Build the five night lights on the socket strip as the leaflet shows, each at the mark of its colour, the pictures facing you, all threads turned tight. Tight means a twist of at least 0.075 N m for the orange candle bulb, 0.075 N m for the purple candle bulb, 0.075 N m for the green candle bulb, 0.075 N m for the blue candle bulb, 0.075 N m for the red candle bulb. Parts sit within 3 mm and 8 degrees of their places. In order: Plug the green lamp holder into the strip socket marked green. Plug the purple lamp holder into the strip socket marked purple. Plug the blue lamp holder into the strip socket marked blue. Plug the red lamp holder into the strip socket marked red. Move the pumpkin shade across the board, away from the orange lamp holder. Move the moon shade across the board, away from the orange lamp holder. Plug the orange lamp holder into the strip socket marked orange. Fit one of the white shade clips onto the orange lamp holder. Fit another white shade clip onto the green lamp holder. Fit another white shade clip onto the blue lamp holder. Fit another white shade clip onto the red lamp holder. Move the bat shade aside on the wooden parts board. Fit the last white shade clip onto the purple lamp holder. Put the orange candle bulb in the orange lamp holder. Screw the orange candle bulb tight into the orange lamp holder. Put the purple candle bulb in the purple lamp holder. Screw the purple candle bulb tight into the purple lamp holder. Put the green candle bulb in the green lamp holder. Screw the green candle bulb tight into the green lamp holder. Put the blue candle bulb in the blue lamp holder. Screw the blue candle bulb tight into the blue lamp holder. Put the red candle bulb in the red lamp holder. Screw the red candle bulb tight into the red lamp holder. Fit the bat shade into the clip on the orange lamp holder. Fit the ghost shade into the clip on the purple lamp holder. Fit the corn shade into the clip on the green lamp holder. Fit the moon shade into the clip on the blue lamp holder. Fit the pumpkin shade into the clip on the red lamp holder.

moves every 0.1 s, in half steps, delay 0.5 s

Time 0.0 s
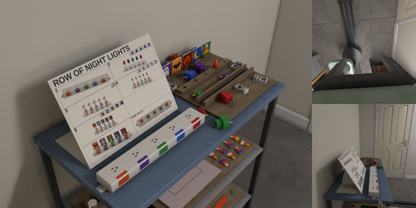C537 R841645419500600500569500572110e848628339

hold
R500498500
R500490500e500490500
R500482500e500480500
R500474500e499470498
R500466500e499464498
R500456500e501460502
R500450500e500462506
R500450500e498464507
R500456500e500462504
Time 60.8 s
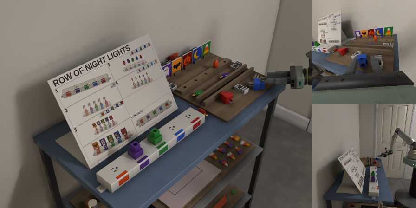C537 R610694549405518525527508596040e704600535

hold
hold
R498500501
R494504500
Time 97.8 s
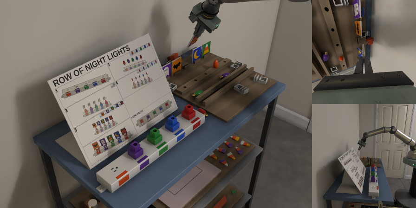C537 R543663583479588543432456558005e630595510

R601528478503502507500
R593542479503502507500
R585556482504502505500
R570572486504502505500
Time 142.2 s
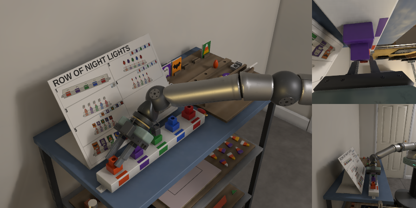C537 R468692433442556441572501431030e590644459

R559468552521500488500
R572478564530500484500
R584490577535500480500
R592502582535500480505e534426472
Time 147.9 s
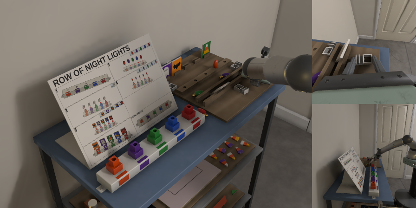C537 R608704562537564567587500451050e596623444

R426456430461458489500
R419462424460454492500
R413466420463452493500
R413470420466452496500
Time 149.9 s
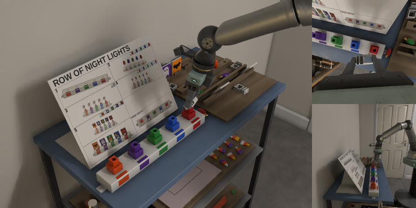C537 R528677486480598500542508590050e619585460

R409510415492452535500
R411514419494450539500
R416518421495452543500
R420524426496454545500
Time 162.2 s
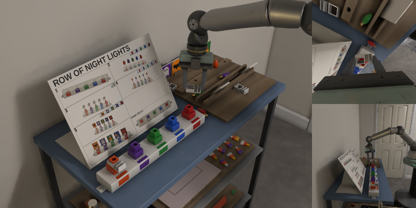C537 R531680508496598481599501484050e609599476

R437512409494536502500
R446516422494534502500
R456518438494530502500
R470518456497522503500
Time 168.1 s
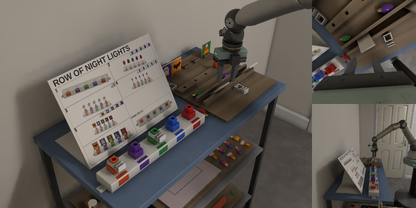C537 R566685530495600495594506534044e625582478

R515522516503488497500
R507512506502494499500
hold
hold
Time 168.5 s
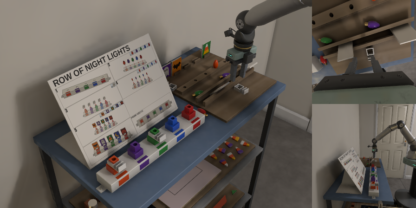C537 R579692544499600499581502558041e628582487

hold
hold
hold
R500506500
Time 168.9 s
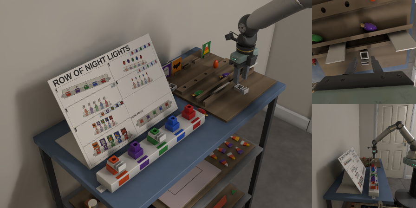C537 R582696547500600500576500565041e628584490

R501516502
R501526502
R500534500499500498500
R502534499
R501528502e484514504
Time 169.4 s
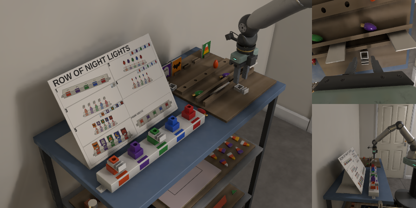C537 R582696547500600500576500565041e628584490

R501520502
R499510498
hold
R500500500
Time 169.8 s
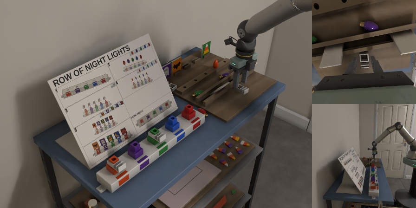C537 R582702547500600500576500565041e626586492

R500502500500500500481
hold
R500500500
hold
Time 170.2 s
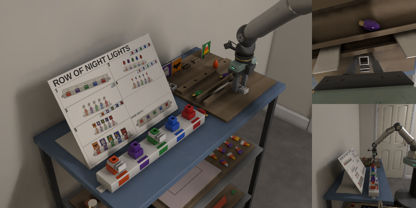C537 R583705547500600500576500565041e624588492

hold
R500500500500500500494
hold
hold
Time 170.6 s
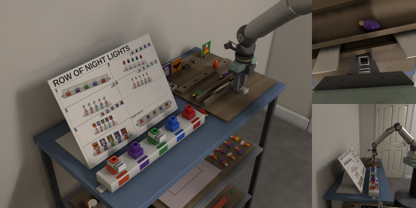C537 R583706547500600500576500565028e624588492

R500490500
R499478498
R497456497
R493436494500498500500
R483418485
R474410476500498500500
R459414460
R446424450500498500500
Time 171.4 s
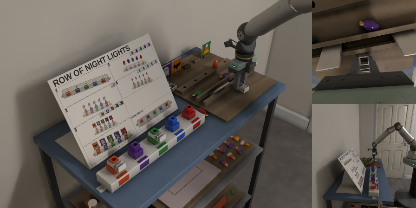C537 R582702547500600500576500565028e625587492

R434440440499496498500
R429454433499496498500
R422468427500496500500
R419478424
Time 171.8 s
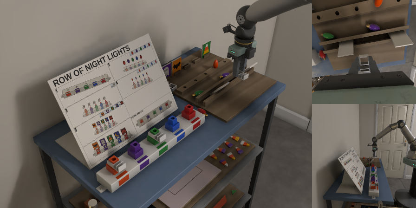C537 R578684543500600500575500566028e630580486

R419488424498498501500
R418496422498496501500
R418504422
R418510422500498500500
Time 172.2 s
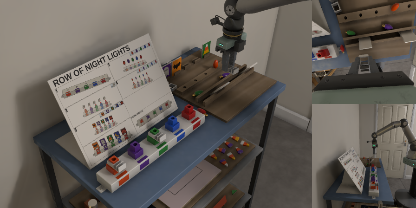C537 R563671529501600500574499568028e629578478

R419518424500496500500
R420526426
R422536427499498503500
R428544431499496503500
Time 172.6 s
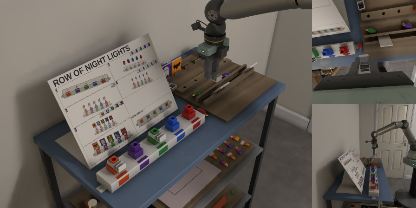C537 R545669512501600500572500569028e622583472

R440548444
R453546456500498500500
R469538471
R481528484
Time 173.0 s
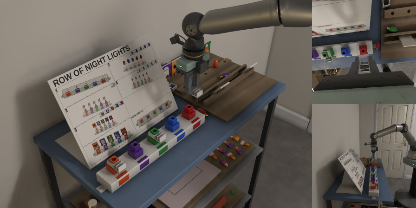C537 R527673495501600500571500571028e611593467

R491514493
hold
hold
hold
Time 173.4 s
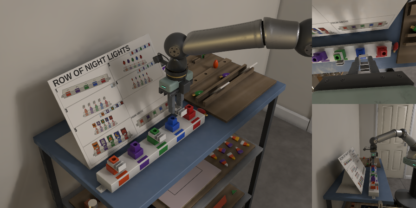C537 R515684483501600499569500572028e602607463

hold
R502502499
R502504499501500502500
R500506500
R500510500
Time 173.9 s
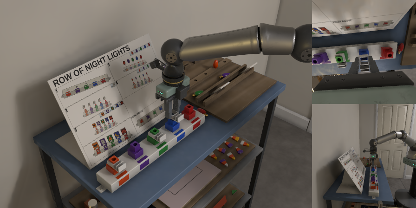C537 R513686482501600499569500572028e600611463

R500512500
R500512500
R500510500
R500512500
R500512500
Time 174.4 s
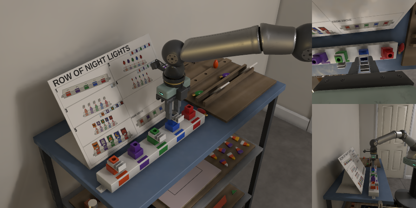C537 R513687482500600500569500572028e600610462

R500512500
R500510500
R500510500
R500508500
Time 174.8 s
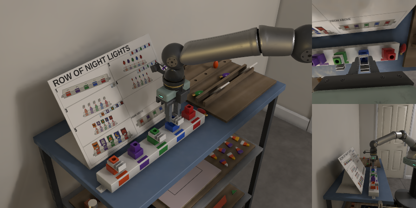C537 R513690482500600500569500572028e600611462

R500506500
hold
hold
R500500500500500500510
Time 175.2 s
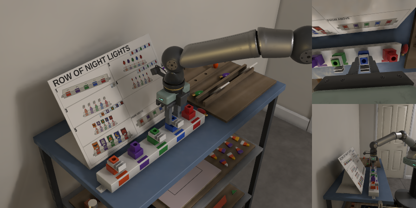C537 R513693482500600500569500572028e599612462

R500500500500500500509
hold
R500494500
R500486500
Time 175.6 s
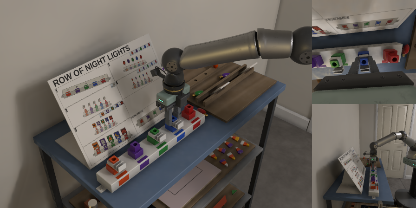C537 R513694482500600500569500572028e599612462

R501472504
R502456510503500501500
R501440525503498503500
R503428540504496505500
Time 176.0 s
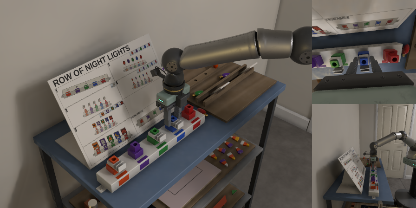C537 R513694482500600500569500572037e599612462

R506430564504496505500
R507438585505496507503
R508452602505494509500
R509464610507494508500e510496541
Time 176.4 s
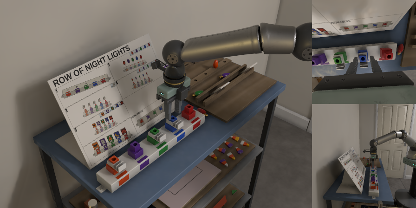C537 R514688483499600500569500572037e600610463

R508482615507494508500e507506545
R508498615507494508500
R510516614507494508500
R507532607508494510500
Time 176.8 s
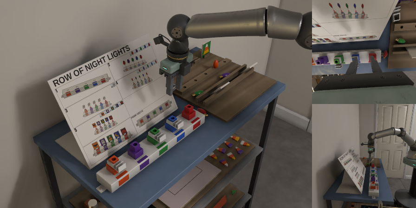C537 R515671499494600504567501575040e604604468

R502556594508494510500
R501574579507494508500
R496584557507496506500
R496580538504498505500
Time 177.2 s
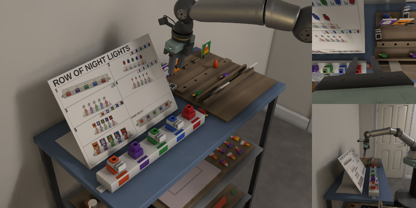C537 R517668524488599509563501578040e606605479

R495562521503498503500
R495544510
R496524501
R500508500501500502500
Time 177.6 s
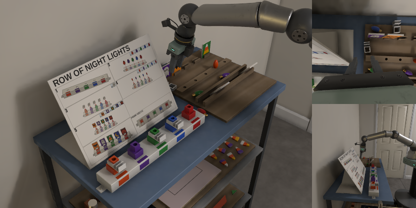C537 R517682544481597513559500581040e606611489

hold
R499498498
hold
hold
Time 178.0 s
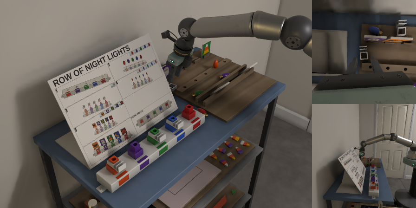C537 R516694548480597515558500581040e604618493

R500508500
R498516501
R496526501
R496534501500498500500
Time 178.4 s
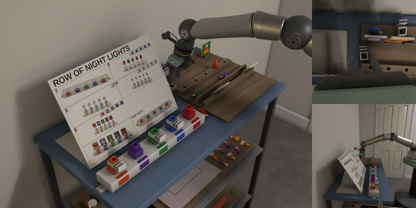C537 R516695548479597515558500581040e604618493

R499536503
R497528503
R498520501498500501500
R498512501
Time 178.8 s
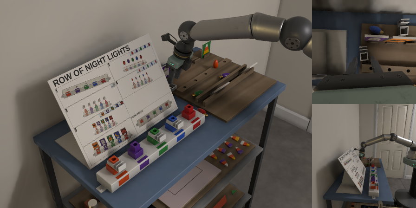C537 R516696548479597515558500581040e603619493

R501502502500500500500
R500500500
hold
R500500500500500500482
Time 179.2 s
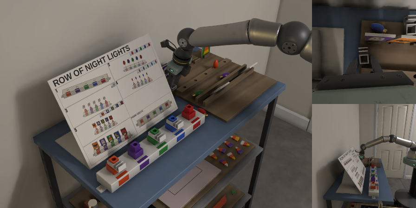C537 R515704548479597515557500582040e602623494

hold
hold
hold
hold
hold
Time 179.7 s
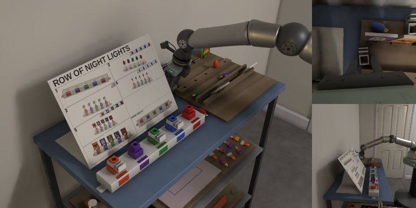C537 R515705549479597514557501582040e602624494

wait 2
R502492499500498500500
R501480497501494497500
R503464492500486496500
R504450488502476493500
R508438482503462490500
R508430476504450488500
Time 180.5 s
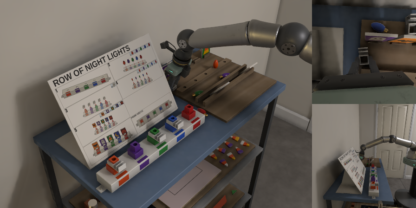C537 R515705549479597514557501582028e602624494

R510432470503442486500
R508438465502438484500
R509446462502438484500
R508450460501438487500
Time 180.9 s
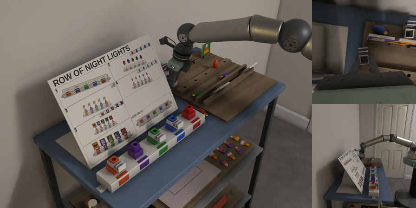C537 R516697547480597513548498588028e603620494

R510456460499438487500
R510462460498438490500
R511470457498438490500
R511474457496438491500
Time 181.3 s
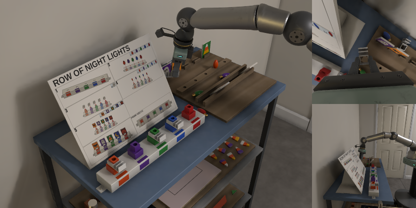C537 R518683541486599508507493600028e605615493

R510480455495438491500
R511484457495438491500
R510492455495438491500
R509498456493436492500
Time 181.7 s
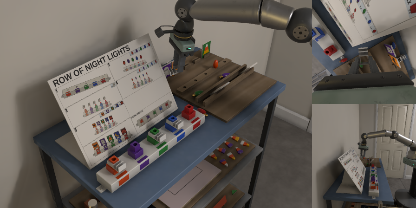C537 R520673532492600503459494591028e607611492

R509502458492436495500
R510508460490438495500
R511512457488438496500
R510518460489438498500
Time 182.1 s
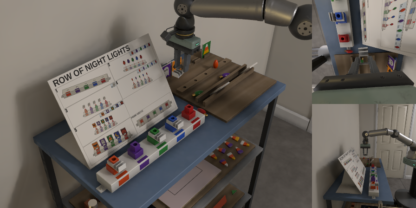C537 R523668522499600498421500562028e607608490

R509522462487438499500
R509528462487438499500
R509536467485440499500e492510495
R507540469485442499500e490516497
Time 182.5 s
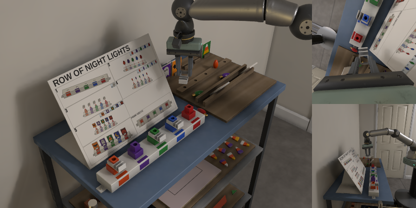C537 R525668512506600493402507517028e607608488

R505544474486448501500
R505540481487456501500
R504532488492470501500
R502524493494482502500
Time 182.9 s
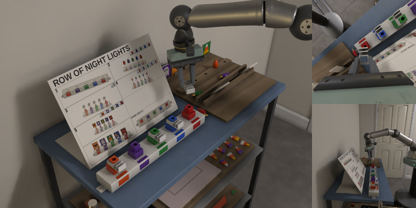C537 R527673504512598487405508469028e607608488

R501510497498492501500
R500502500500498500500
hold
hold
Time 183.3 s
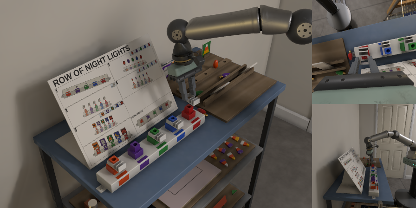C537 R528681498517597483423503437028e605612488

R500500500
hold
hold
R500502500
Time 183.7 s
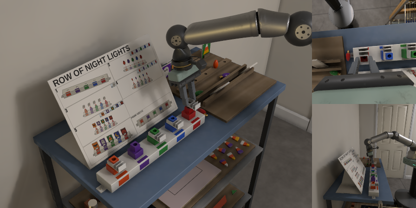C537 R528685497519597482431500427028e604613489

R500504500
R500508500
R500510500
R500512500
R500512500
R500512500
R500510500
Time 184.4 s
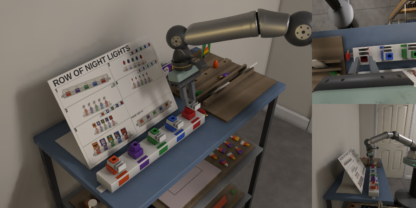C537 R528686497519597482431500428028e604613489

R500510500
R500512500
R500512500
R500510500
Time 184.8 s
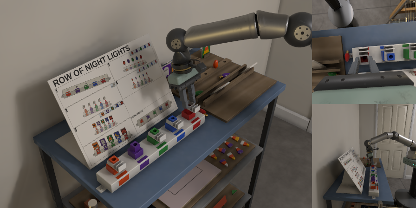C537 R528688497519597482431500428028e604614489

R500508500
R500506500
R500504500
hold
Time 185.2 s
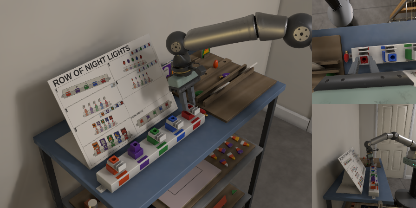C537 R528691497519597482431500428028e604615489

hold
R500500500500500500517
hold
hold
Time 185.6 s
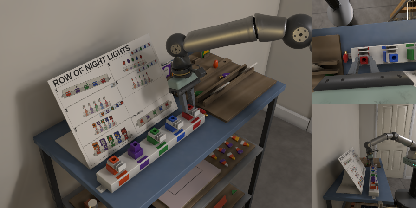C537 R528693497519597482431500428028e603615489

hold
hold
R498494501
R499484503
R497472508504506499500
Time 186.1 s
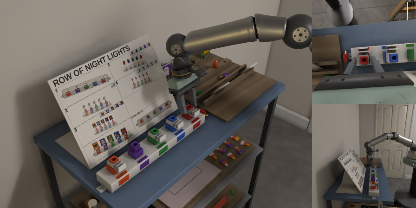C537 R528693497519597482431500428045e603615489

R496462519507512502500
R494458534512524504500
R495458553517536506495
R494468573521546509500
R496478589524554512496
